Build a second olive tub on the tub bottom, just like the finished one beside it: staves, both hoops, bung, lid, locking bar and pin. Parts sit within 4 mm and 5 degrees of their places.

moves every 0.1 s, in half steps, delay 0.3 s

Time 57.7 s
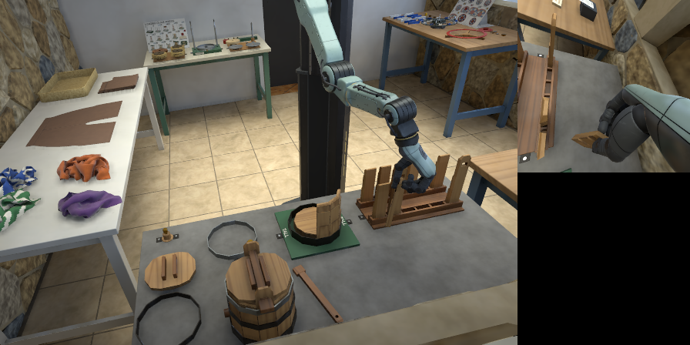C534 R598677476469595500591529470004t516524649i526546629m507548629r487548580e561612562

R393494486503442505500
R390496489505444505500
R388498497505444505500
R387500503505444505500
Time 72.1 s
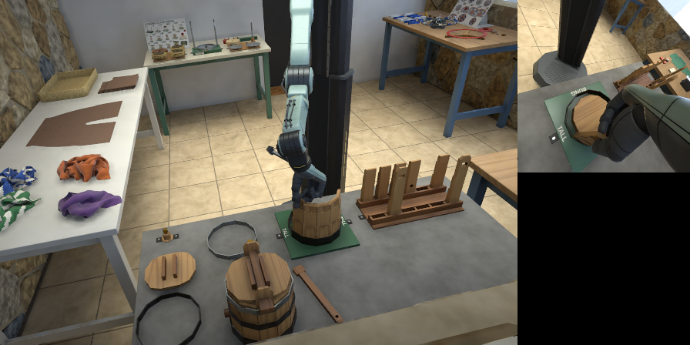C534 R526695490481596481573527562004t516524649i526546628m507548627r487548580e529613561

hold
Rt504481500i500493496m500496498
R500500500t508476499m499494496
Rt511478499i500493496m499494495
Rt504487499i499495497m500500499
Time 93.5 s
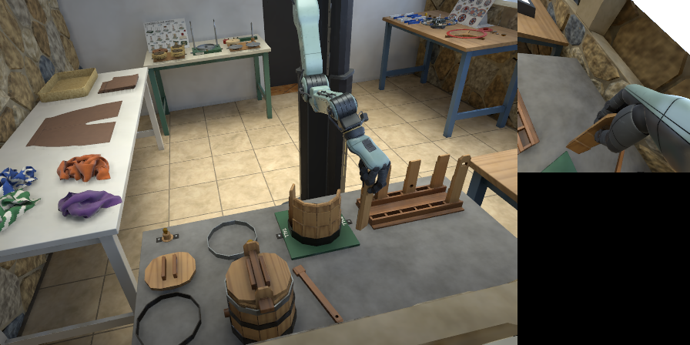C534 R572671475495600495568499426005t519542648i533564650m507566650r487552567e542628579

R393486484504460503500
R391490495504458503500
R392494510504458503500
R395500523506458501500
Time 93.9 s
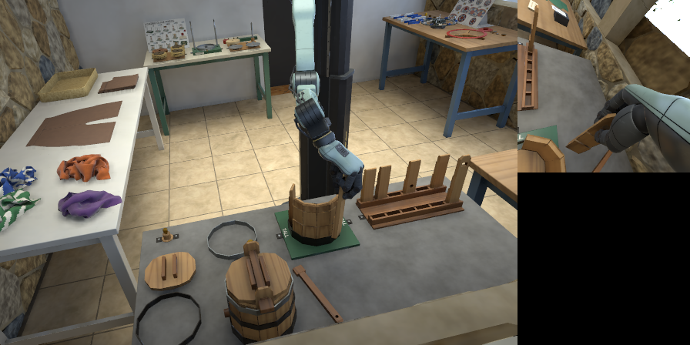C534 R546667467494600493589502454005t519542648i533564650m507566650r487552567e531617565

R398508538506458499500
R404514549506460499500
R416524558509462498500
R427532564509464498500
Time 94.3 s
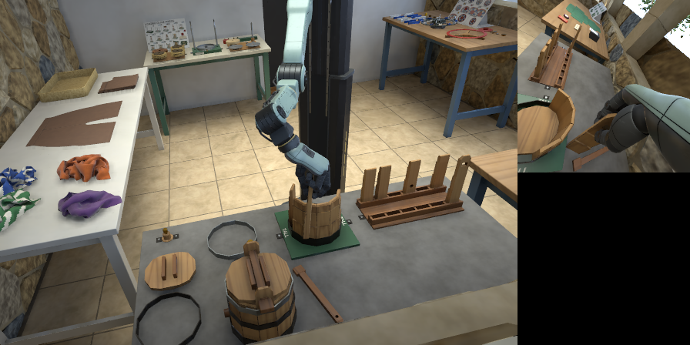C534 R525667470495600494598503482005t519542648i533564650m507566650r487552567e517606557

R448534565506468499500
R474532558504474499500
R499526545504482501500t505531487i494482492
R522516531504492501500
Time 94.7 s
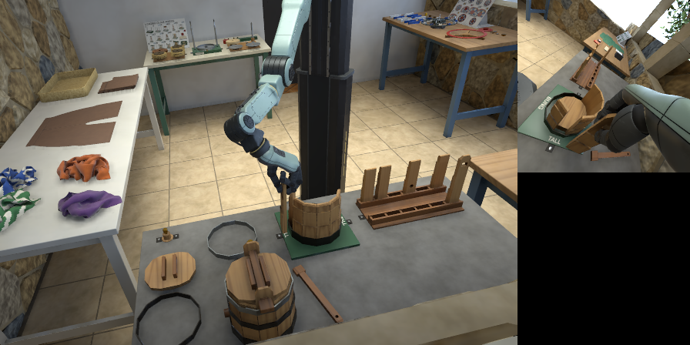C534 R506674485500600498599501513005t519542648i533564650m507566650r487552567e508602556

R531508519504496501500
R525504509
R516502503
R508500502
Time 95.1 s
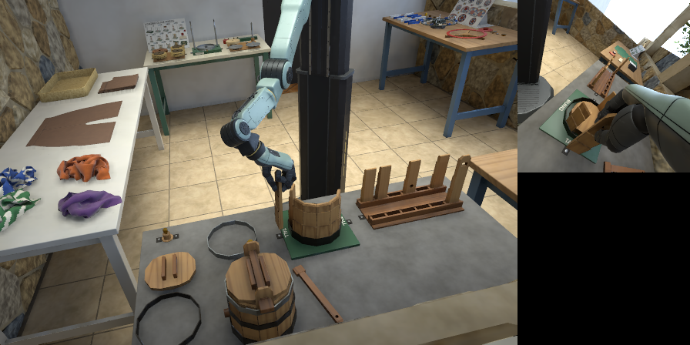C534 R508678493500600500598500522005t519542648i531565650m507566650r487552567e511608560

hold
hold
hold
hold
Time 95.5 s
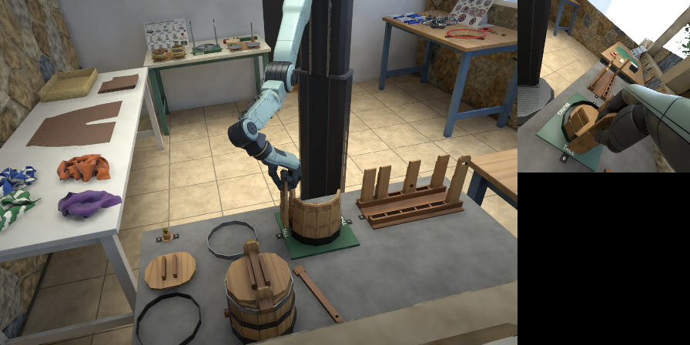C534 R511678493500600501597500522005t519542648i531565650m507566650r487552567e512609561

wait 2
R505500503
R511500504500502500500
R517502506500504500500
R523504507500504498500
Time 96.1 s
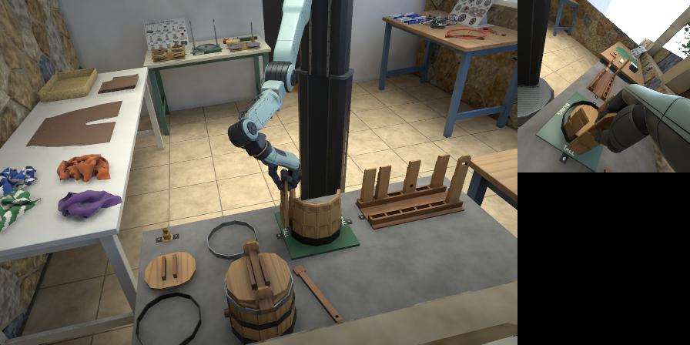C534 R512678494500600501597500522005t519542648i531565650m507566650r487552567e512609561

R523508507500504498500
R519512506500504498500
R514516503
R506518501
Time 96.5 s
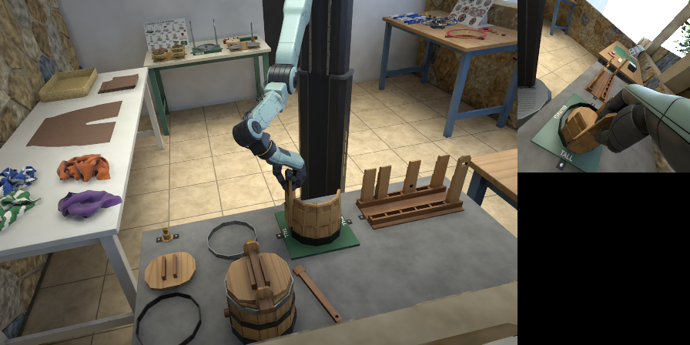C534 R516679495501600501598499519005t519542648i531565650m507566650r487552567e515613564

R502522500
R500526500
R500526500
R500524500
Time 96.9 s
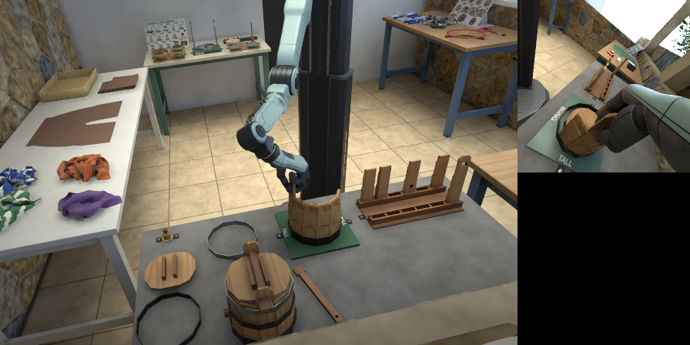C534 R518684495501600501598498518005t519542648i531565650m507566650r487552567e516614564

R500518502
R500512500
hold
hold
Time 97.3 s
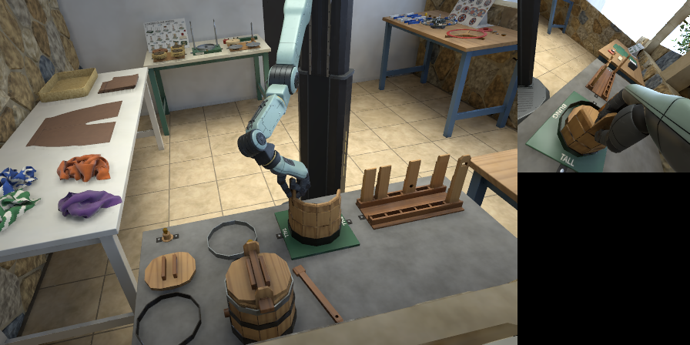C534 R518689495502600501598498519005t519542648i531565650m507566650r487552567e515612563

hold
Rt504524491i497486494m500489494
Rt501508498i499495499m500496499
Rt500499500i500501500m499500500
Rm500501500
Ri500501499
R500502500t500500499i500501500m500501500
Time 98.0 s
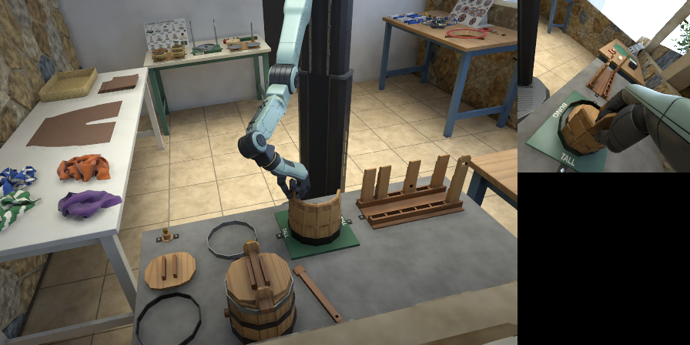C534 R518690495501600501598498519006t519541649i531566651m507567650r487552567e515612563

Rt500498500i500503500m500503500
Rt500494500i500509500m500508500r500499503
Rt500493500i500509499m501508499r500499506
Rt500496500m501506500r500499506
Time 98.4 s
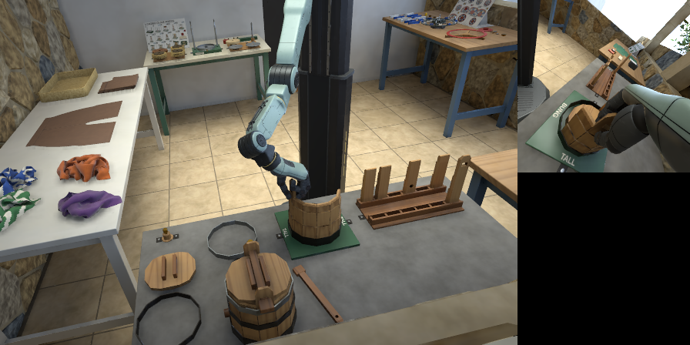C534 R518690495501600501598498519010t519539648i531568650m507568650r487552567e515612563

Rt501501500m501502500r500499507
Rr500499506
Rr500498505
Rt500501500
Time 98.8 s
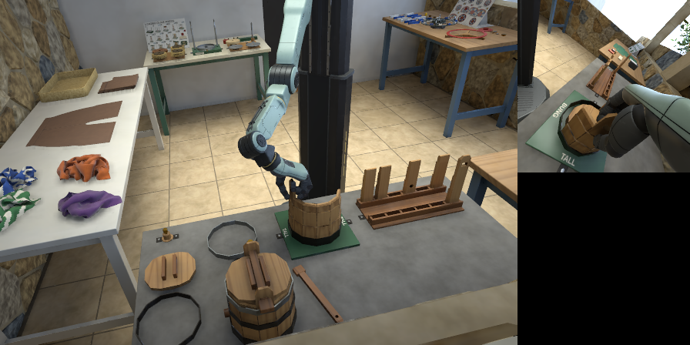C534 R518690495501600501598498519024t519533648i531577649m508577650r487550575e515612563

hold
hold
hold
R500492502t500497500i500503500m500503500
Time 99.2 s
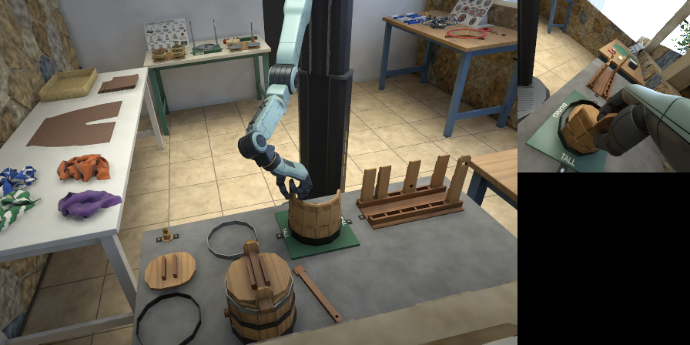C534 R518690495501600501598498519022t520535648i531577649m508577650r487548579e515612563

R500480502
R500468500
R500460500
R500456500
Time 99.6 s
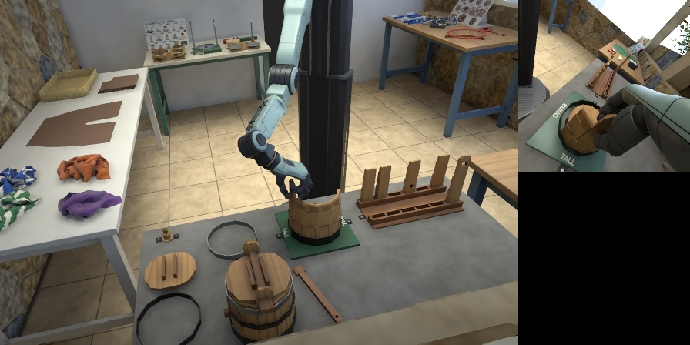C534 R518687495501600501598498518027t519533648i531579649m508579650r487548579e515613564

R500456500
R502456498500502500500
R505460497500504500500
R514464493502512500500
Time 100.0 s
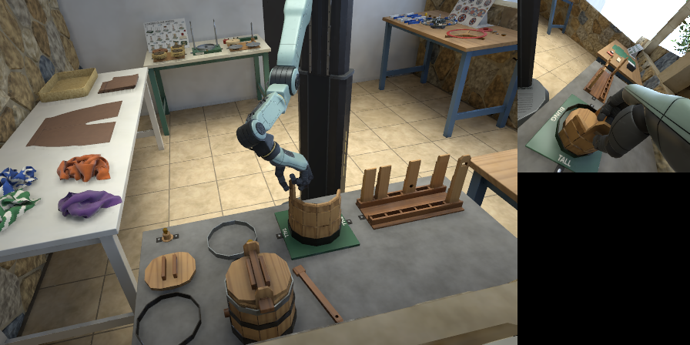C534 R518677495501600500598499518028t519533648i531580649m508580650r487548579e516615565

R523470488502522500500
R531480488500528498500
R537488489500534498500
R542492495500538500500
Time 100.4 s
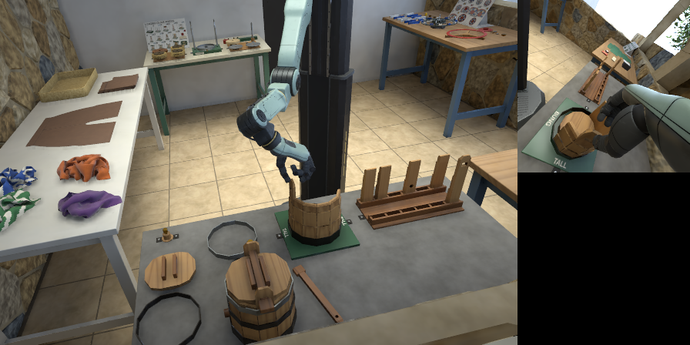C534 R521670494501600501600499509028t519533648i531580649m508580650r487548579e517616567

R543494499500538500500
R544498505500536500500
R543502509500536500500
R544504513500534500500
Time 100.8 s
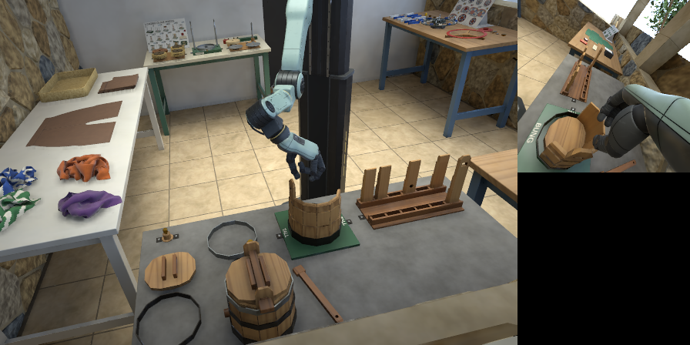C534 R530668492501600501598499481028t519533648i531580649m508580650r487548579e522623574

R545504520500532500500
R546506524498534500500
R549506529498534498500
R550508535500532500500
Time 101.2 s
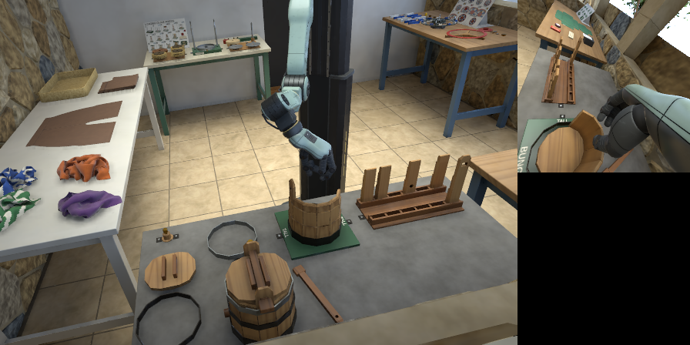C534 R540668495501600501589500455028t519533648i531580649m508580650r487548579e528631585

R551510537500530500500
R553510538500530500500
R555510540500530500500
R554512542500528500500
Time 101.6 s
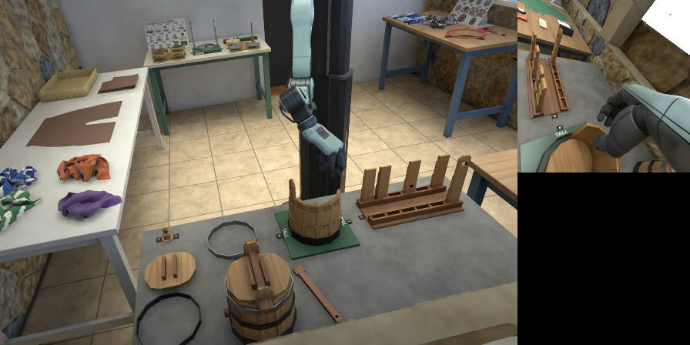C534 R553670503501600500573499431028t519533648i531580649m508580650r487548579e535637600

R554512542500526500500
R554512542500524500500
R553514540500524500500
R553516538498522500500
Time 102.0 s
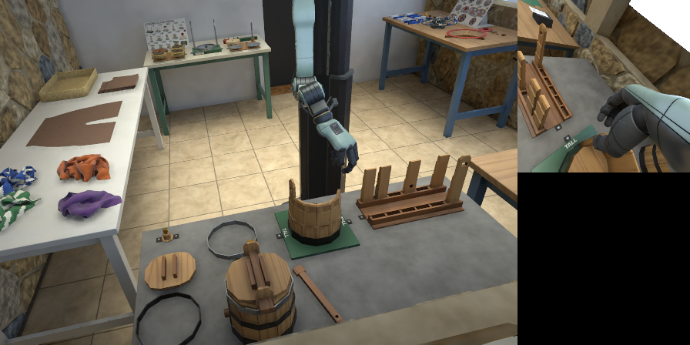C534 R564672512501600501558500419028t519533648i531580649m508580650r487548579e539641615

R552516535500520500500
R550516533500520500500
R547516530500518500500
R544516526500516500500
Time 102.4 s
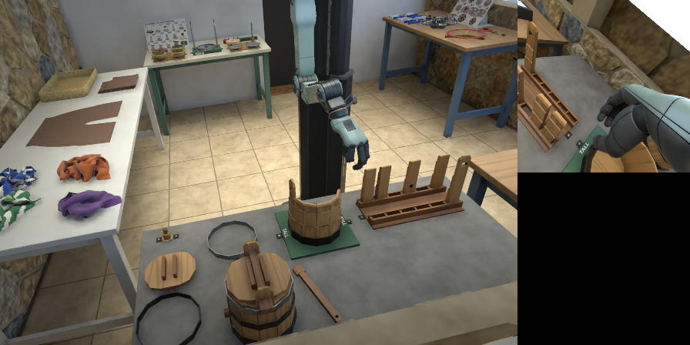C534 R575676520500600500543500410028t519533648i531580649m508580650r487548579e540642626

R541518521500514500500
R537520518500512500500
R534524515500512500500
R526530512500510498500
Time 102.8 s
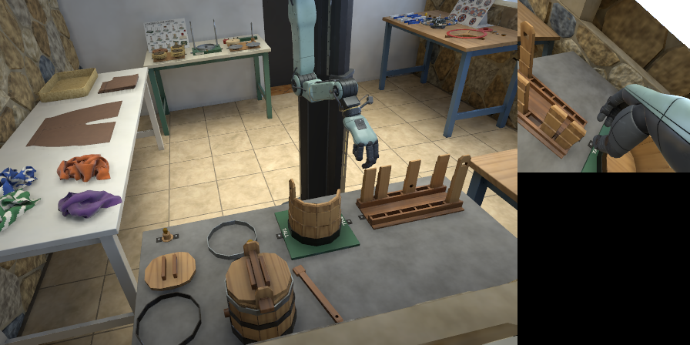C534 R587680526500600500529500404028t519533648i531580649m508580650r487548579e539642630

R519534506500506498500
R509538504
R502536500
R500528500
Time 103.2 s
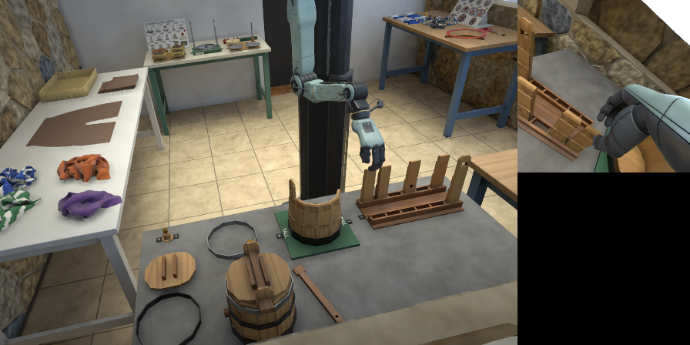C534 R592687528500600500523500403028t519533648i531580649m508580650r487548579e539642631

R500518502
R500510502
hold
hold
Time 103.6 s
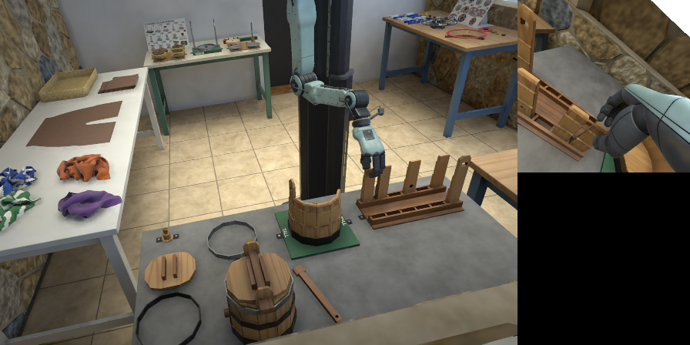C534 R592693529500600500523500403028t519533648i531580649m508580650r487548579e539642631

R500498500500502500500
hold
R500500500
Rt500502500m500498500
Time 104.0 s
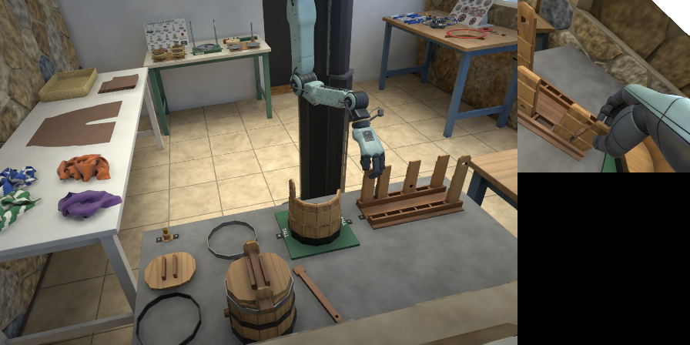C534 R592693529500600500522500402028t519533648i531580649m508580650r487548579e538642632

Rt500505500i500497500m500495500
hold
Rt500504500i500496500m500495500
Rt500504500i500496500m500495500
Rm500495500
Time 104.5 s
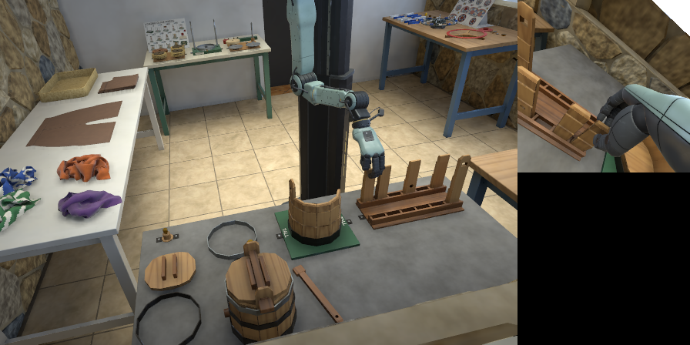C534 R592693529500600500522500402020t520537648i531577650m508575650r487548579e538642632

Rt500504500i500496500m500495500
Rt500504500i500496500m500495500
Rt500504500i500496500m500495500
Rt500499500i500496500m500500499
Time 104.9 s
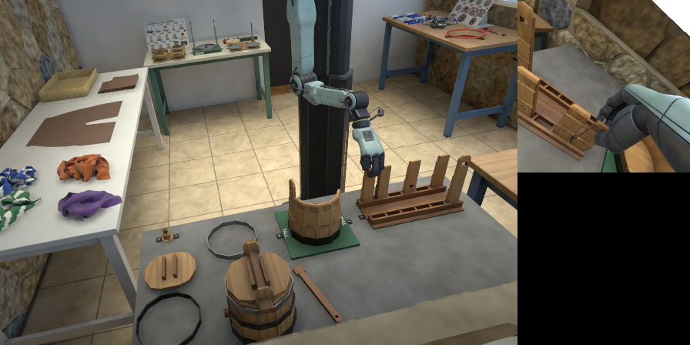C534 R592693529500600500522500402011t520541649i531573650m508569650r487548579e538642632

Ri500496500
Ri500496500
Rt500503499i499500500m500499500
Rt501515496i499496498m499494498r500500498
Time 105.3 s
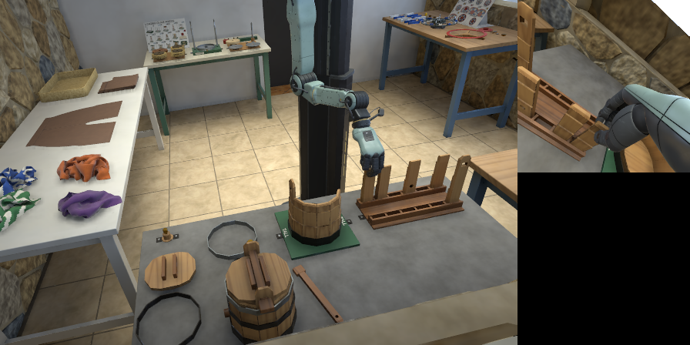C534 R592693529500600500522500402010t520540649i531568650m508569649r487548579e538642632

Rt502526491i498491496m499489495r500500496
Rt503531487i497486494m499486493
Rt503529488m499485493r500500496
Ri497485494r500500497
Rr500500497
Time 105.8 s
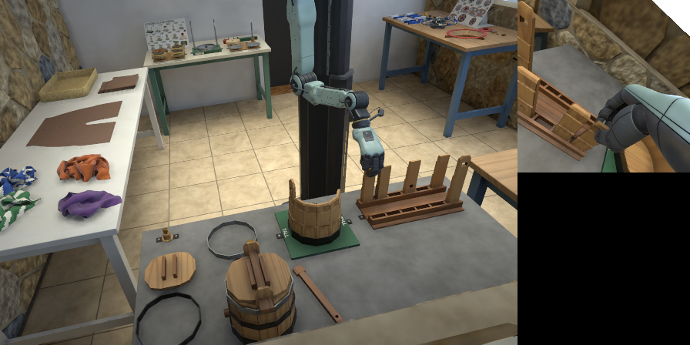C534 R592693529500600500522500402005t520544648i531568650m508568649r487548576e538642632

Rr500501497
hold
R500498500r500501497
R500490500
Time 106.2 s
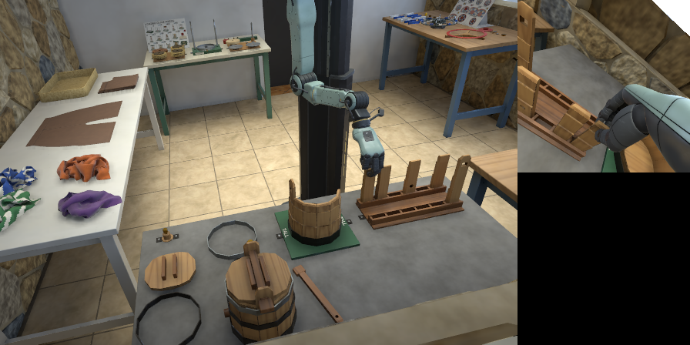C534 R592693529500600500522500402005t520544648i530568649m509567649r487548573e538642632

R500478500r500501498
R498460500
R494446499500498500500r500502498
R482446496500494500500
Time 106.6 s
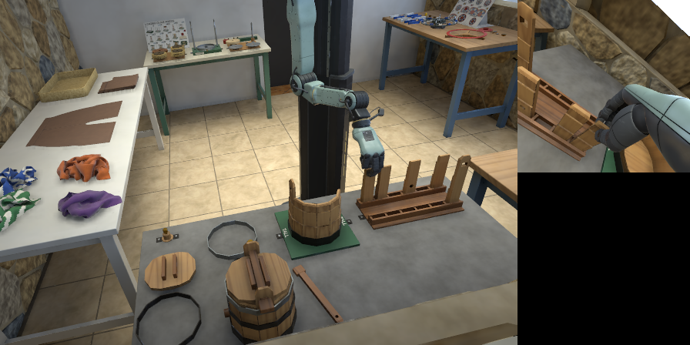C534 R592691529500600500522500402005t520544648i530568649m509567649r487549569e539642631

R465454493502490500500
R439466489502486498500
R417480485502480498500
R409492485502478498500
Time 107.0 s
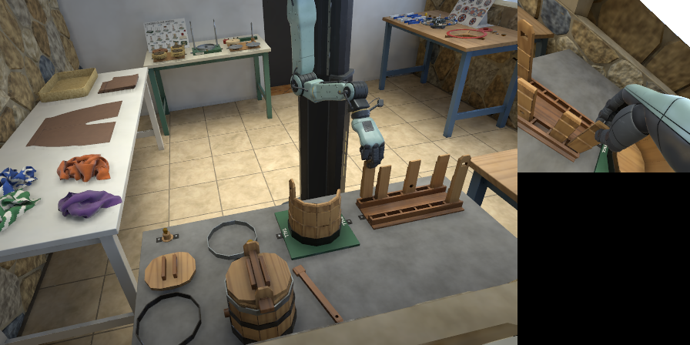C534 R589680528500600500525500403005t520544648i530568649m509567650r487552567e539642631

R409496485502478498500
R407500485500478500500
R403504484500478502500
R400504481500478502500
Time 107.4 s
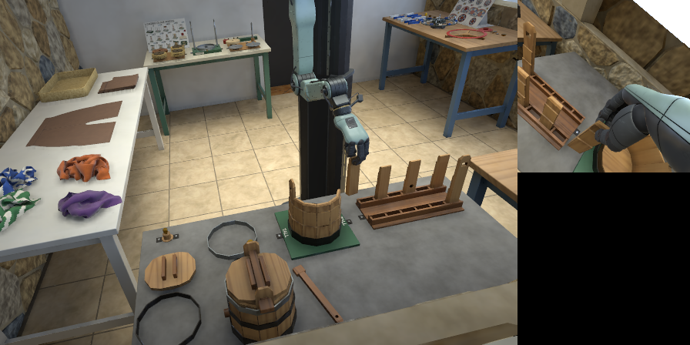C534 R568676525502600502542501409005t520544648i530568649m509567650r487552567e539642631

R396506480500480502500
R396510480499480504500
R400512479499480504500
R418510483499482504500
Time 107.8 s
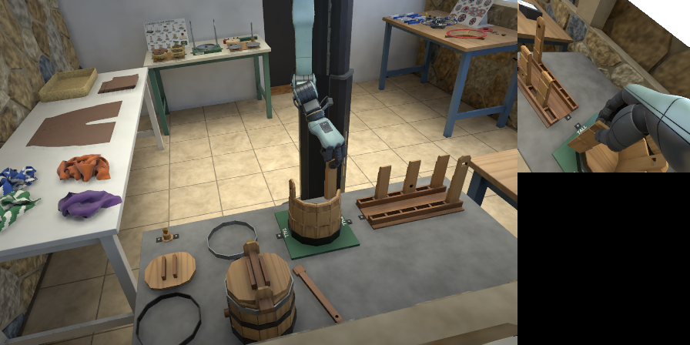C534 R546677521502600501556500417005t520544648i530568649m509567650r487552567e537642624

R445508488500488502500
R469504491500494502500
R487502495m498485492
hold
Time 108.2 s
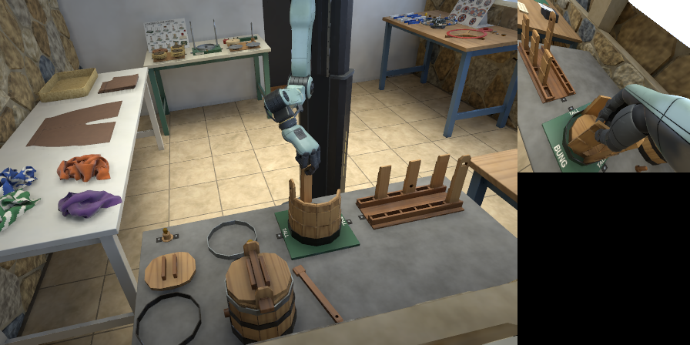C534 R528680517501600500567499426005t520544648i530568649m509567650r487552567e532641615

R500500500500500502500
hold
hold
hold
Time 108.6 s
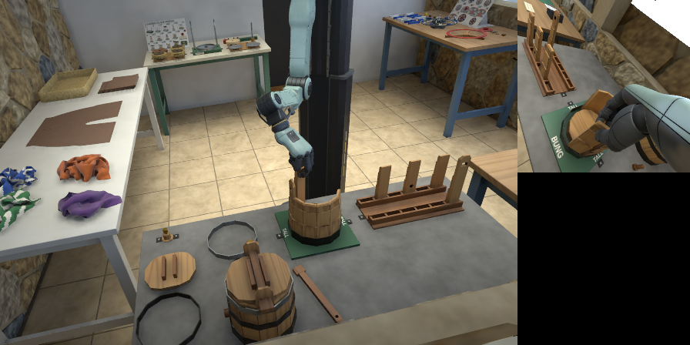C534 R526680516500600500568500426005t519544648i530568649m507567649r487552567e532640614

hold
R498500500500498500500
R495502497500498498500
R491506494498498498500
R491510494
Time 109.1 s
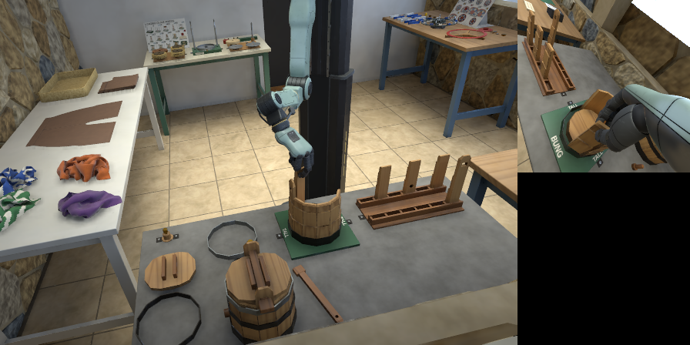C534 R526680516500600500568500427005t519544648i530568649m507567649r487552567e532640613

R493514494500498500500
R495518497
R498522500
R500526500498500500500
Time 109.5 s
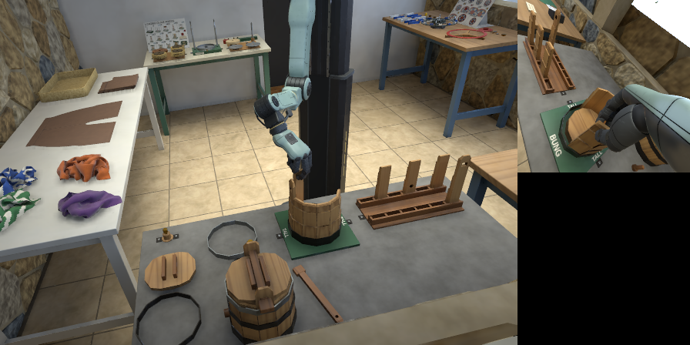C534 R524683515501600500570499428005t519544648i530568649m507567649r487552567e531640612

R500528500
R500524500
R500518500
R500510500500500500500
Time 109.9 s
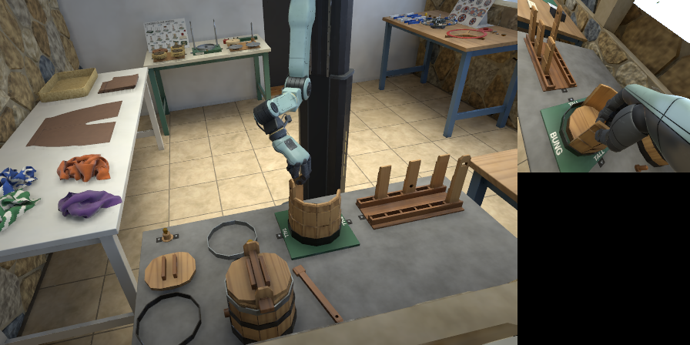C534 R524689515501600499570498428005t519544648i530568649m507567649r487552567e531640613

R500504500t502528489
hold
hold
R500500500t501515495i499493497m500492496
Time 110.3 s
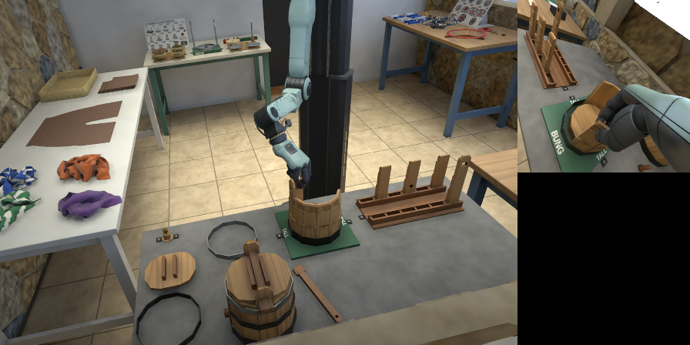C534 R524691515501600499570498428005t519544648i530568649m507567649r487552567e531640613

Rt501500500i500501500m500499500
Rt500499500m500501500
hold
Rt500500499i500501500m500501500
hold
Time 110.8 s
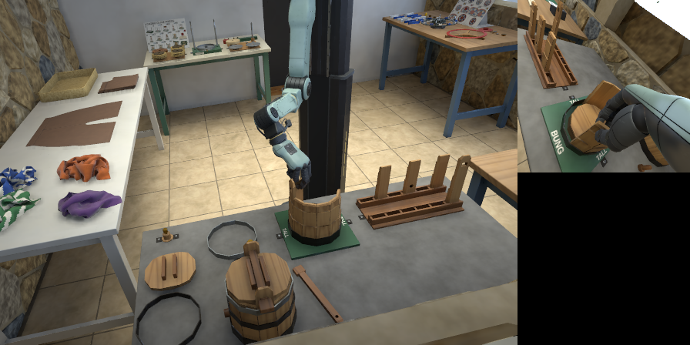C534 R524691515501600499570498428008t519541649i530569650m507568650r487552567e531640613

Rt500496500i500505500m500505500r500500501
Rt500494500i500506500m500508499r500498506
Rr500497508
Rt500498500m501503500r500497508
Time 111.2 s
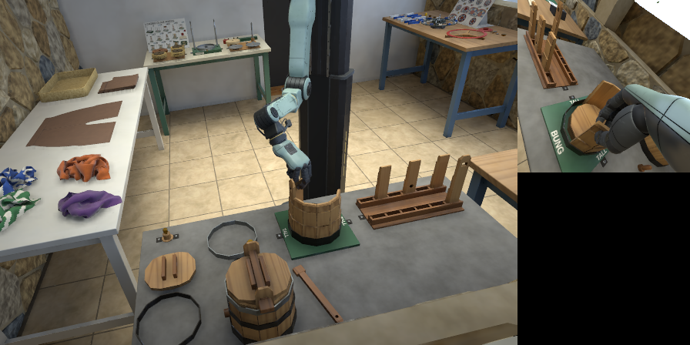C534 R524691515501600499570498428011t519540648i530571650m507570650r487552567e531640613

Rr500499506
Rr500500504
hold
hold
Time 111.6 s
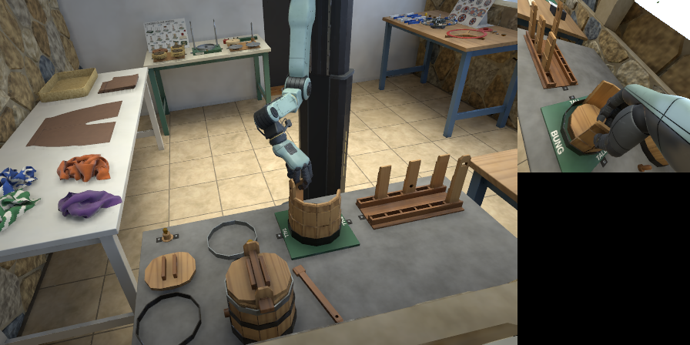C534 R524691515501600499570498428022t519535648i530576650m508577649r487548577e531640613

R500488500t500497500i500504500m500503500r500500501
R500476500
R505464503
R517456506500502500500
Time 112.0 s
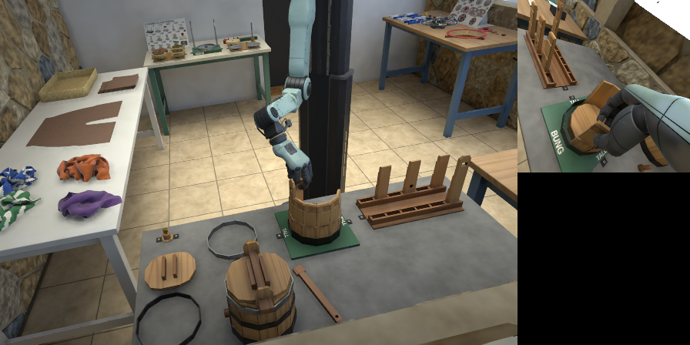C534 R524690515501600499570498428025t519534648i530578650m508578649r487548579e531640613

R539460508500504500500
R560468515502506500500
R582478519502510500500
R600484521502512498500
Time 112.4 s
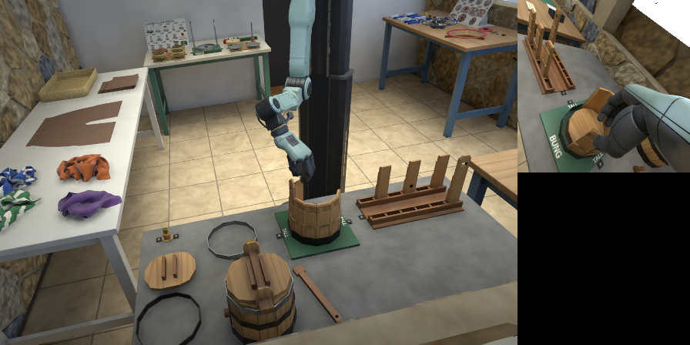C534 R528682516501600499568498427028t519533648i530580650m508580650r487548580e532641614

R606490522502514498500
R608494521500514498500
R608496521500514498500
R607496518500514500500
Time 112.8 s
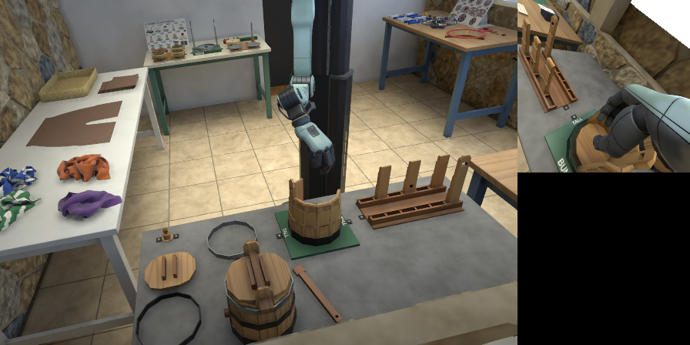C534 R549678520500600501561500421028t519533648i530580650m508580650r487548580e537642623

R607496516500514500500
R605496518500514498500
R602498519498516498500
R603498518498516498500
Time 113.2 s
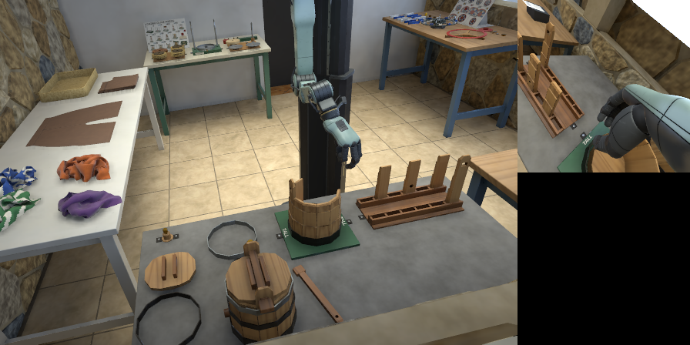C534 R573677525500600501552501414028t519533648i530580650m508580650r487548580e539642629

R604500520500514498500
R606500520500516498500
R608502523498516500500
R607506525498516500500
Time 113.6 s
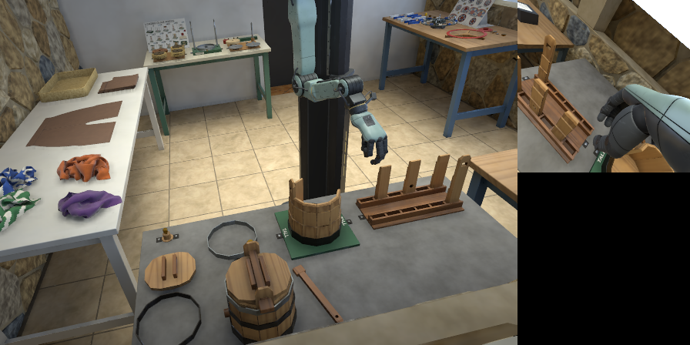C534 R600677529500600501539501408028t519533648i530580650m508580650r487548580e541642627

R605512526500514498500
R599518527500512498500
R581528523500512498500
R561538519500508500500
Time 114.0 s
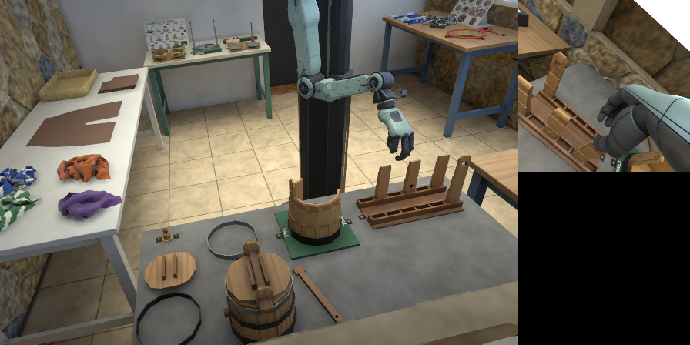C534 R621678534500600500529500404028t519533648i530580650m508580650r487548580e549641621

R538546512500504500500
R519546506
R505538503
R500526502
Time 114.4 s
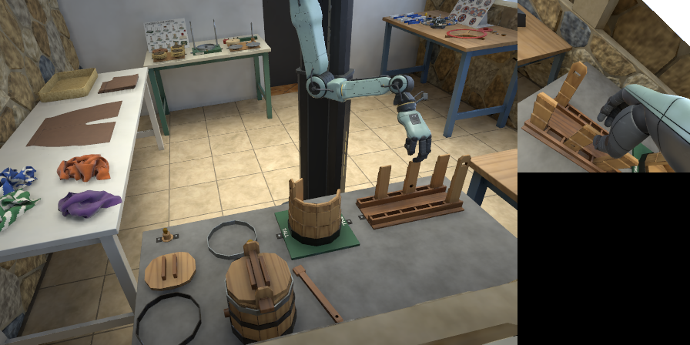C534 R636688538499600500522500403028t519533648i530580650m508580650r487548580e556640618

R498514502
R498504500
hold
hold
